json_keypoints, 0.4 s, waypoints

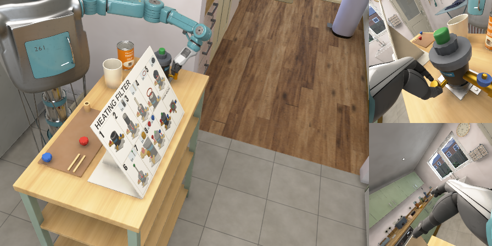R 415 -379 525, 66 75 -6, 75 -65 14, 96, tips 15 -12 123, 21 106 124, 4 106 125. L 444 473 78, -21 -8 -97, -36 93 0, 14, tips 23 -25 125, 15 -66 125, 7 -43 65. Base. Camera 1568 -367 1126, -55 45 -70, 57 82 8
{"right": {"points": [336.5, -468.7, 532.1, 371.8, -341.1, 517.1, 458.8, -415.9, 533.7], "thumb": [15.0, -12.0, 123.1], "index": [21.2, 105.6, 124.2], "middle": [4.0, 106.3, 125.3]}, "left": {"points": [468.9, 482.0, 195.3, 437.5, 488.9, 78.4, 449.8, 456.8, 78.2], "thumb": [22.8, -25.4, 124.8], "index": [15.4, -65.9, 125.2], "middle": [6.6, -43.5, 64.9]}, "base": [0.0, 0.0, 0.000]}

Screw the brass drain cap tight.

{"right": {"points": [336.5, -467.8, 532.6, 371.9, -340.2, 517.6, 458.9, -415.1, 534.2]}, "left": {"points": [458.1, 498.0, 195.3, 429.0, 485.0, 78.3, 457.3, 466.4, 78.3], "thumb": [15.2, -27.3, 124.3], "index": [15.4, -65.7, 125.2], "middle": [6.6, -43.9, 74.8]}, "base": [0.0, 0.1, 0.000]}
